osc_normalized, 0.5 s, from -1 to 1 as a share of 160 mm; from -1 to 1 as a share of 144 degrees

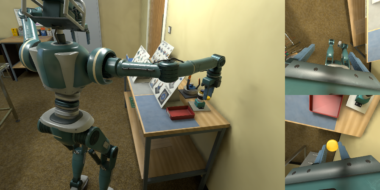R 257 -741 231, 0 0 -100, 82 -57 0, 36. L 381 167 420, 0 0 -100, 0 -100 0, 110. Base. Camera -625 -636 684, 83 27 -50, 32 -95 3

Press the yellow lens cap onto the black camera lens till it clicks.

[0.000, 0.000, 0.000, 0.000, 0.000, 0.000, 1.00, 0.000, 0.000, 0.000, 0.000, 0.000, 0.000, -1.00, 0.372, -0.307, 0.073]
